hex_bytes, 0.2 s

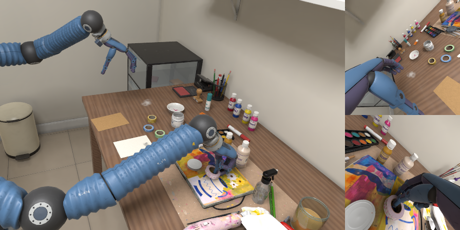R 231 663 696, 0 100 0, 97 0 23, 6, tips 15 32 144, 24 53 143, 6 53 142, -9 33 62. L -201 478 1102, 0 100 0, -90 0 -43, 116, tips 15 27 139, 23 -111 142, 6 -111 142, -10 -112 137. Camera 1453, 5 53 85, 100 -10 0

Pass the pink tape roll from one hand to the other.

8097EE724800800800FFF8008008008008008008008008008008087E986D7F980C7898537E40948007B381A80085A80080085A80080085A800
